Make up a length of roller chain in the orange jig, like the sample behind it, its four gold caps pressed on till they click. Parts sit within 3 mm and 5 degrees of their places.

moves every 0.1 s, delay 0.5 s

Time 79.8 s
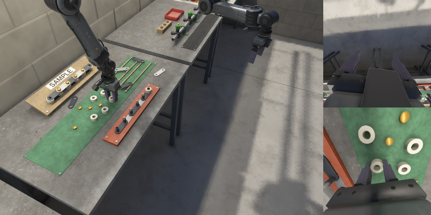C545 R437713476500600500409500542034e415573452 L628675521500600500435500424094e567629587

R533493488
R521500493
R510504497
R503504499
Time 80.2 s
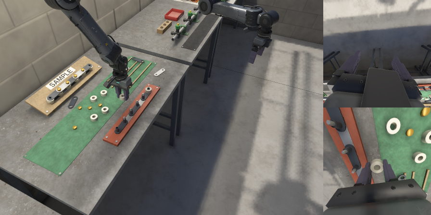C545 R459704469500600500409500542034e418572449 L628675521500600500435500424094e567629587

R500502500
hold
hold
R500506500
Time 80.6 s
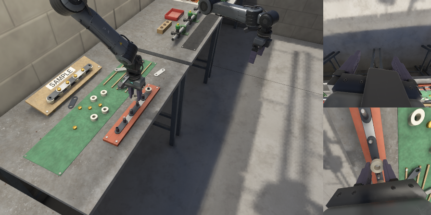C545 R470703466500600500409500542034e423575447 L628675521500600500435500424094e567629587

R500512500
R500517501
R500520500
R500519500
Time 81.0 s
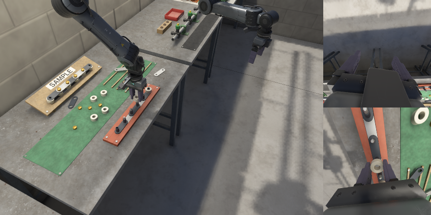C545 R470703466500600500409500542034e423575447 L628675521500600500435500424094e567629587

R500514500
R500507500
hold
hold
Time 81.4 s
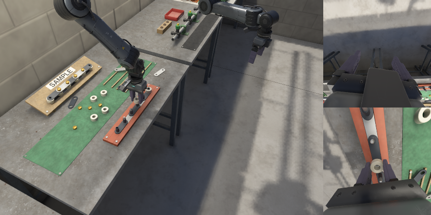C545 R470710466500600500409500542034e426580448 L628675521500600500435500424094e567629587

R500500500500500500511
hold
hold
hold
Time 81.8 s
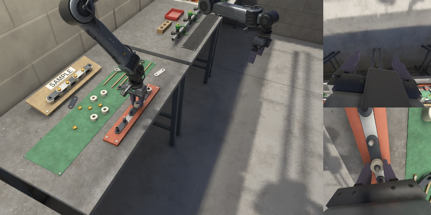C545 R470714466500600500409500542034e427583448 L628675521500600500435500424094e567629587

hold
hold
hold
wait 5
R500493500
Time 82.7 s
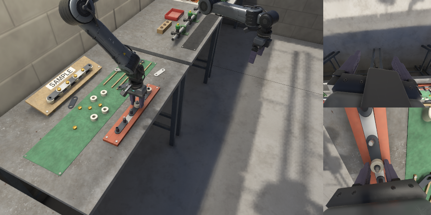C545 R470714466500600500409500542045e427583448 L628675521500600500435500424094e567629587

R499485500
R495477499
R490473498
R477483496
R463497494
R455505493
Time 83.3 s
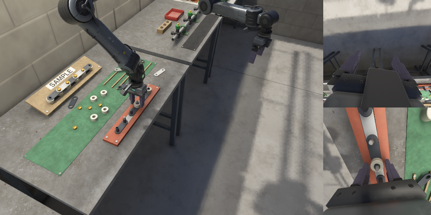C545 R469709466500600500409500542045e426581448 L628675521500600500435500424094e567629587

R455507492
R455507493
R455507493
R457508493
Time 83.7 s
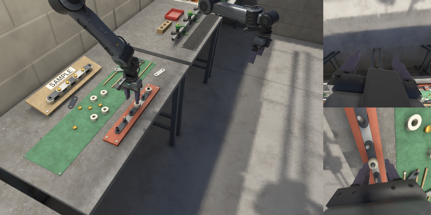C545 R460704464500600500409500542045e419571448 L628675521500600500435500424094e567629587

R463509493
R476511496
R489511499
R498507500
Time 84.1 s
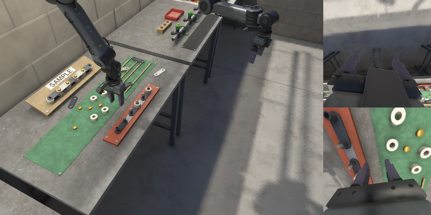C545 R437707460500600500409500542045e414566450 L628675521500600500435500424094e567629587

hold
hold
hold
R500503500
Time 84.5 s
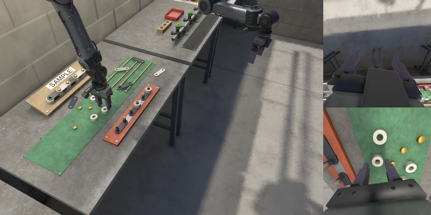C545 R428711458500600500409500542045e414567451 L628675521500600500435500424094e567629587

R500507500
R500510500
R500512500
R500510500
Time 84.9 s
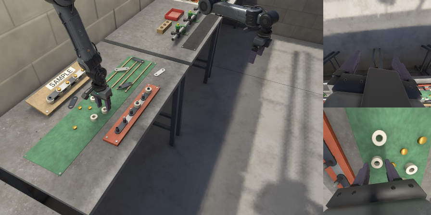C545 R428712458500600500409500542045e414568451 L628675521500600500435500424094e567629587

R500507500
hold
R500501500
R500500500500500500460
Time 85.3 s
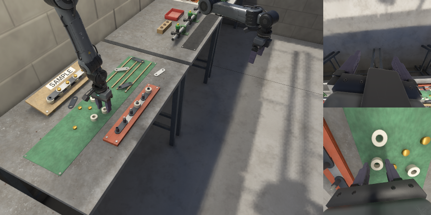C545 R428717458500600500409500542045e415572451 L628675521500600500435500424094e567629587

R500500500500500500460
R500500500500500500460
hold
R500500500500500500465
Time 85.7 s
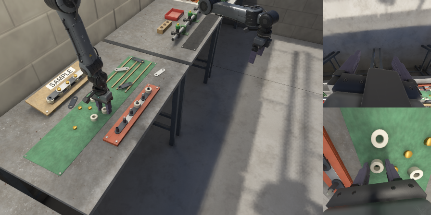C545 R428718458500600500409500542045e416573451 L628675521500600500435500424094e567629587

hold
hold
hold
hold
hold
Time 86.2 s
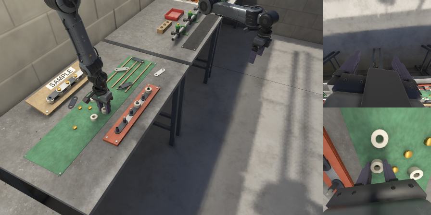C545 R428718458500600500409500542034e416573451 L628675521500600500435500424094e567629587

R502493498
R506485495
R516480486
R528478478
R535479473
R537482472
R536484472
R534486473
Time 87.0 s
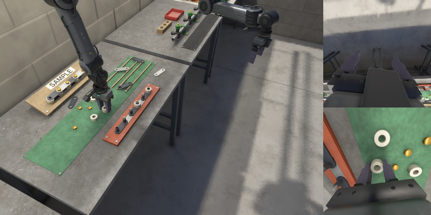C545 R432712455500600500409500542034e415569451 L628675521500600500435500424094e567629587

R526493479
R517500487
R508504495
R502504498
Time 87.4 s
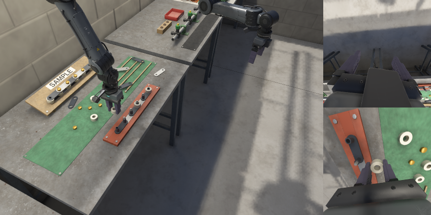C545 R448704443500600500409500542034e416565449 L628675521500600500435500424094e567629587

hold
hold
hold
R500506500
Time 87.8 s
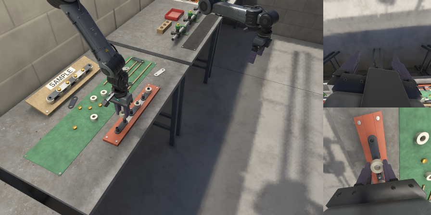C545 R456703437500600500409500542034e419568447 L628675521500600500435500424094e567629587

R500511500e507507497
R500517500
R501521499
R500519501
R500513501
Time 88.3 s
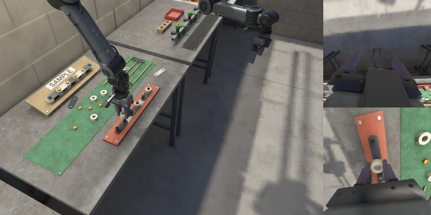C545 R456703437500600500409500542034e420569447 L628675521500600500435500424094e567629587

R499507500
hold
hold
R500501499500499500511
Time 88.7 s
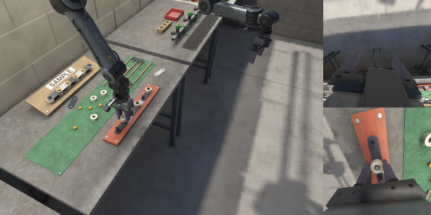C545 R456712437500600500409500542034e424575447 L628675521500600500435500424094e567629587

hold
hold
hold
hold
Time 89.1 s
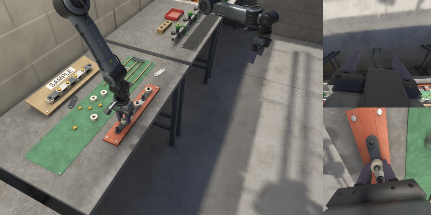C545 R456714437500600500409500542034e424576447 L628675521500600500435500424094e567629587

hold
R500490500
R499480501
R492475501
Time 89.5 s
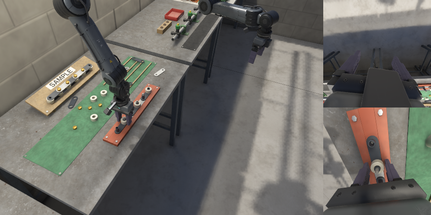C545 R456714437500600500409500542045e425577447 L628675521500600500435500424094e567629587

R482476504
R467487507
R455501511
R450508512
R449510512
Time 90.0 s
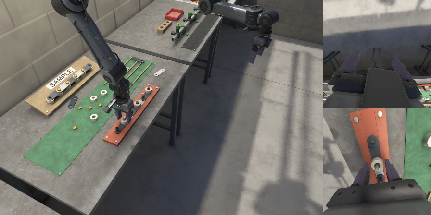C545 R456708437500600500409500542045e421570447 L628675520500600500435500424094e567629587

R451509511
R456510510
R470512507
R485512504
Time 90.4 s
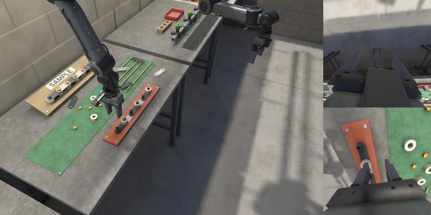C545 R440705440500600500409500542045e415564449 L628675521500600500435500424094e567629587

R495507501
hold
R500500499
hold
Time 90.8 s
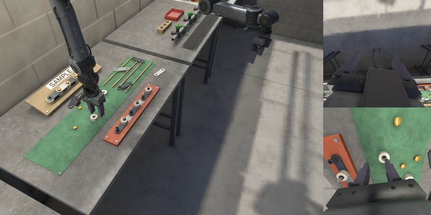C545 R419709444500600500409500542045e413565451 L628675521500600500435500424094e567629587

R500501500
R501504500
R501507500
R500510500
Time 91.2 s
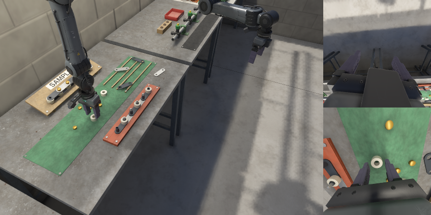C545 R417712445500600500409500542045e414566451 L628675521500600500435500424094e567629587

R500511500
R500510500
R500507500
R500504500
hold
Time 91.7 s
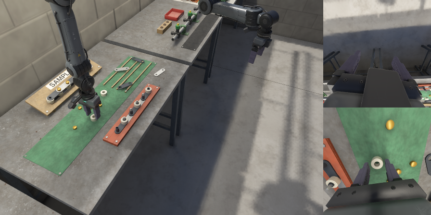C545 R417714445500600500409500542045e414569451 L628675521500600500435500424094e567629587

hold
R500500500500501500460
R500500500500501500460
R500500500500500500460
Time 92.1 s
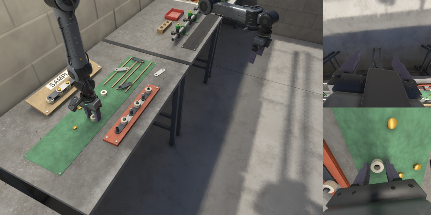C545 R417718445500600500409500542045e416573451 L628675521500600500435500424094e567629587

hold
R500500500500500500465
hold
hold
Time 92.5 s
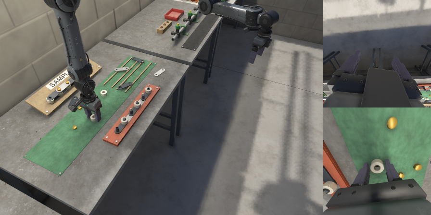C545 R417718445500600500409500542045e416573451 L628675521500600500435500424094e567629587

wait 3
R502492498
R507484494
R520481485
R534481477
R541484472
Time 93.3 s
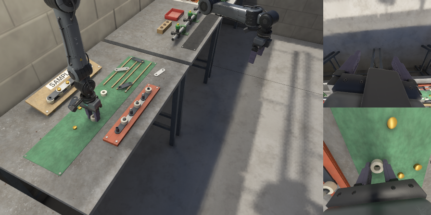C545 R417718445500600500409500542034e416573451 L628675521500600500435500424094e567629587

R541487470
R542489471
R540490472
R530495478
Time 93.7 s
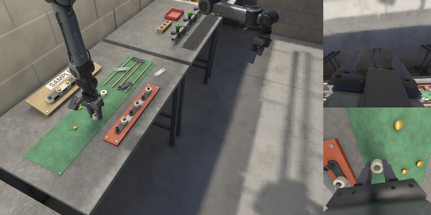C545 R428709437500600500409500542034e415566450 L628675521500600500435500424094e567629587

R519501486
R509505494
R502505498
hold
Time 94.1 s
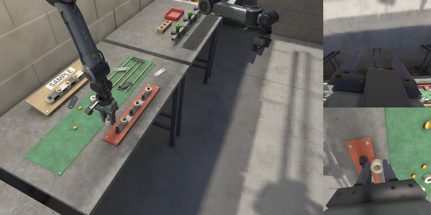C545 R446705425500600500409500542034e419568448 L628675521500600500435500424094e567629587

R499501501
hold
hold
R500502500
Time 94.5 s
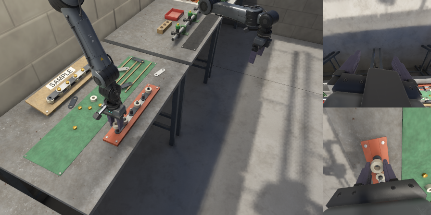C545 R450706422500600500409500542034e421571447 L628675521500600500435500424094e567629587

R500504500
R500511500e508507497
R500517500
R500516500
R499511500
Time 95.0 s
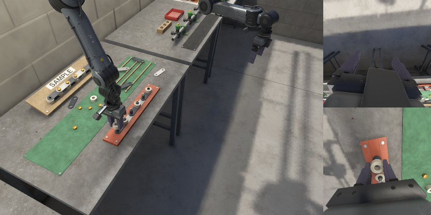C545 R449707423500600500409500542034e422571447 L628675521500600500435500424094e567629587

R499505500
R500502500
hold
hold
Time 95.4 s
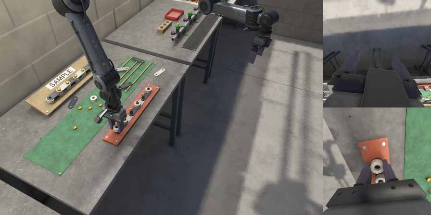C545 R450713423500600500409500542034e425576446 L628675521500600500435500424094e567629587

R500500500500500500511
hold
hold
hold
hold
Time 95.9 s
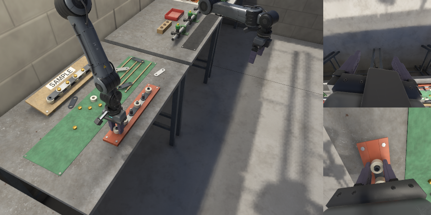C545 R449714423500600500409500542034e426577446 L628675521500600500435500424094e567629587

hold
hold
hold
R500491500
R499481502
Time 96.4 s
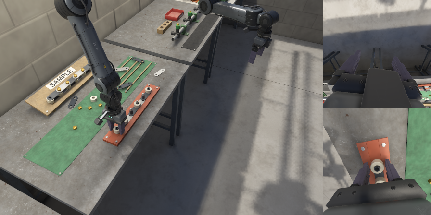C545 R449714423500600500409500542045e426577446 L628675521500600500435500424094e567629587

R491478512
R483482526
R475492537
R471500542
R470503545
R470504545
